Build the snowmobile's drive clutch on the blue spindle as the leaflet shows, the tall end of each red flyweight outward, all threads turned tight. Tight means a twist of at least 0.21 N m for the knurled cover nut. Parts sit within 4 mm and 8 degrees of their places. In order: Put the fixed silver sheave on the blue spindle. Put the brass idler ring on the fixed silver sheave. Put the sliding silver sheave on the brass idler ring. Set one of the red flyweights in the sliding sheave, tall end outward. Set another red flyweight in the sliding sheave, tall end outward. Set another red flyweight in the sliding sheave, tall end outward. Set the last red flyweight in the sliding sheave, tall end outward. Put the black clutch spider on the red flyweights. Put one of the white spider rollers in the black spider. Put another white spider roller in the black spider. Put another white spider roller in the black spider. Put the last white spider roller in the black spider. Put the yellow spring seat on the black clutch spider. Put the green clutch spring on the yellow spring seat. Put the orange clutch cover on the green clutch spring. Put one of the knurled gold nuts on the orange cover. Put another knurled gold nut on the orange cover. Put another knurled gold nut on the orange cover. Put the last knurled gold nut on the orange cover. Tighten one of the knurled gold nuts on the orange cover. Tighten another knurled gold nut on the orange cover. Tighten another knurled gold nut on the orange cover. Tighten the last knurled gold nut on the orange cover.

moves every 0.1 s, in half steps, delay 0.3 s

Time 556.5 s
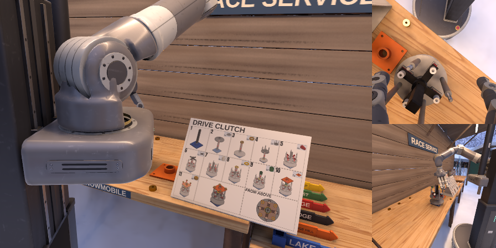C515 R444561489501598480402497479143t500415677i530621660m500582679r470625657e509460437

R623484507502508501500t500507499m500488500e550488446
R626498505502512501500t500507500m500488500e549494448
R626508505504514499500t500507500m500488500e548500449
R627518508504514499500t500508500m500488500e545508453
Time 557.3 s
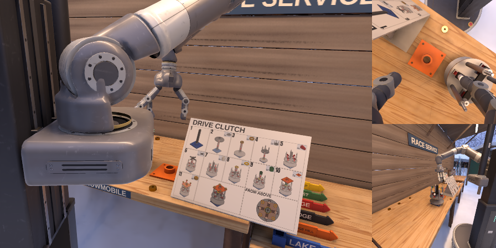C515 R497560493497599485400496493093t500434676i530621660m500551678r470625657e529458416

R613556505505514498500t500510500m500497497e534540483
R609562506505514498500t500510500e533544486
R609566506505514498500t500510497e529548489
R604572506507512498500t500501500i500503497m500497500r500499501e528554493
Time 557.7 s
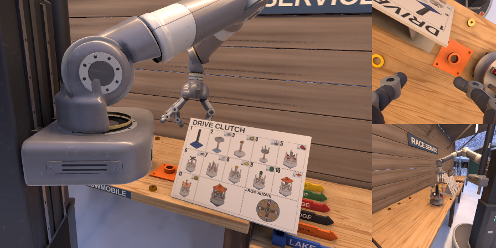C515 R520570494496599489400496503076t500443676i530621660m500543674r470625657e537466411

R600578505507514498500t500506500i500501499m500489498r500495504e527562495
R596580505508514496500t500503500i500504497m500498500r500499500e524564498
R593584506508514496500t500509499i500502498m500495499r500497502e519566501
R585588506508516496500t500511498i500497502m500492498r500493505e516570502
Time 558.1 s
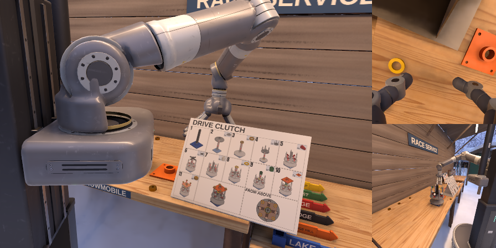C515 R544586495495600493401496513065t500450675i530620661m500539672r470623658e544478409

R577588505508518496500t500508499i500492506m500492498e513572505
R559578502506514496500t500504499i500492506m500497499r500492506e507560505
R533562503506508496500t500494496i500507494m500512502r500508494e504544501
R513540505503504497500t500494497e501530504
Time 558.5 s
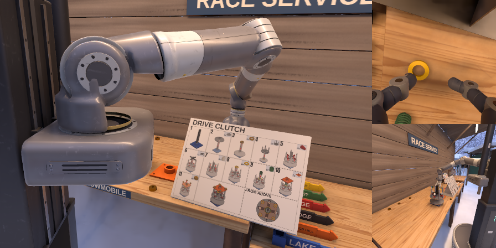C515 R563605496496600498403497526047t500460674i530618662m500531671r470616663e547494410

hold
R499502502
R498498499
hold
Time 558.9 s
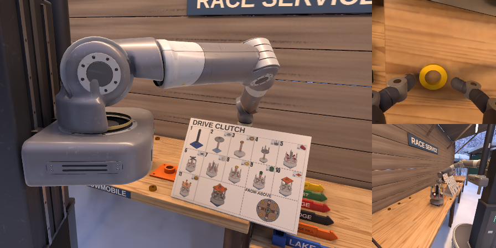C515 R568615497498600500405498530062t500456671i530624658m500541672r470623658e548502411

R500504500t500504494m500496493
R501514503t500505491
R501522503m500496493
R500522500t500502495m500496493
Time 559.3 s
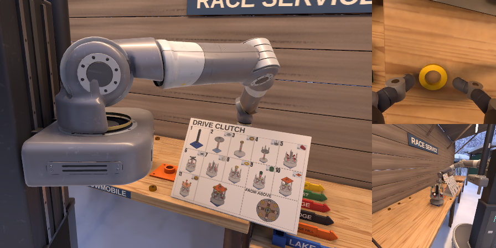C515 R568615497498600500404498529061t500457670i530625657m500541671r470624657e548502411

R499518497t500501497m500496494
R501512498t500501498m500496497
R500506500t500501497m500496499
R500502500t500502498m500495500
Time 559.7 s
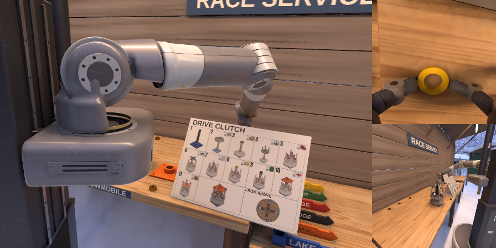C515 R568620497498600500404498529049t500462661i530625657m500534661r470624657e547505412

Rt500503499m500495500
Rt500504500m500499500
Rt500501501i500499501m500498499
Rt500502501i500495505m500495498r500495504
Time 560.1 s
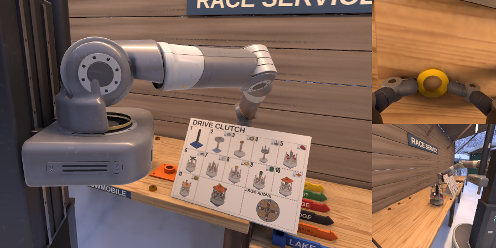C515 R568620497498600500404498529043t500464658i530625657m500530660r470624657e547505413

Ri500493506r500493506
Rt500502499i500493506r500492506
R500490500i500494505r500492506
R500468500i500494504r500492506
R487442502t500503499i500496503m500494498r500493505
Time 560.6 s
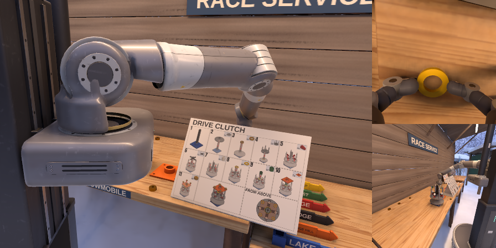C515 R568620497498600500404498529043t500464659i530619662m500530660r470618662e547505413

R465428502502502501500t500504499i500496503r500492505e504446484
R444416503t500505498i500493504m500493497r500493504e501434481
R427408503500502500500i500494504m500492497r500492504e495428485
R414404503i500494504r500492504e488426491
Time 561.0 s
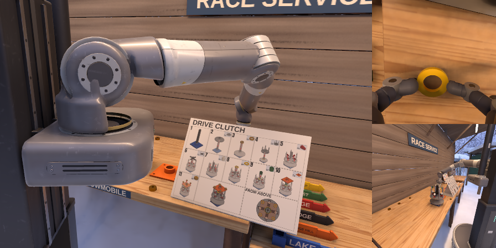C515 R565609497498600501405498530043t500463659i530613666m500530660r470609669e548497410

R407408504497502501500i500493504r500492504e481426493
R402412505499504502500e479434499
R400416506e477440500
R396420505499502502500i500496502r500498501e472444507
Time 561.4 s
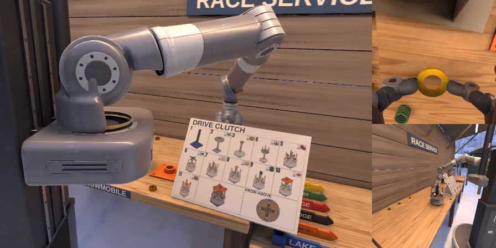C515 R544586498499600501405499532043t500464659i530603673m500530660r470598675e545480407

R392426505e470448512
R388432508499502502500e469454516
R387436508i500497501m500492498r500499501e465458519
R383444506497502501500e464464523
